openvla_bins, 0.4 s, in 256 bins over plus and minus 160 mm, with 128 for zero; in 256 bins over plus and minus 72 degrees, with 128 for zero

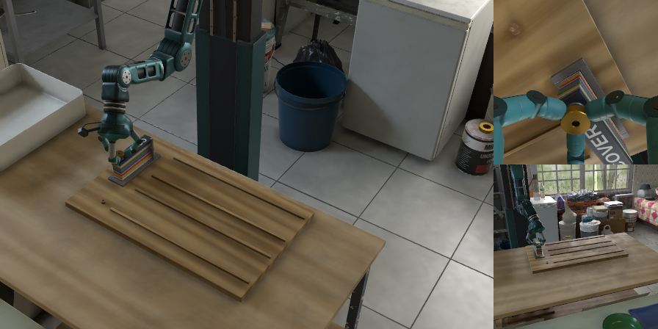R -371 -20 1929, -2 77 64, 10 -64 76, 22, tips 0 -20 136, 16 9 135, -17 10 136. Base. Camera 1326, 3 -77 -64

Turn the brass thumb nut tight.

128 128 128 128 115 117 45 128 123 130 132 130 130 122 132 131 128 128 128
